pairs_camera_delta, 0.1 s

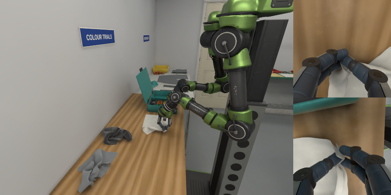R 199 110 1207, 0 92 39, 96 11 -26, 0, tips 0 -9 145, 12 4 147, -12 3 147. L 117 202 1001, 0 92 39, -97 -9 21, 0, tips 0 5 146, 12 2 145, -12 -7 148. Base. Camera 1494, 0 -92 -38

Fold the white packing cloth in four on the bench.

R: position x=-20 y=-36 z=-11 rotation rx=+0.0 ry=+0.0 rz=-0.1 thumb thumb_x=+0 thumb_y=+20 thumb_z=-11 index index_x=+0 index_y=-17 index_z=-8 middle middle_x=+0 middle_y=-16 middle_z=-9 | L: position x=-1 y=-41 z=-16 rotation rx=+0.0 ry=-0.3 rz=-0.2 thumb thumb_x=+0 thumb_y=-22 thumb_z=-13 index index_x=+0 index_y=+13 index_z=-8 middle middle_x=+0 middle_y=+21 middle_z=-10 | base forward=+0 left=+0 turn_left=+0.0
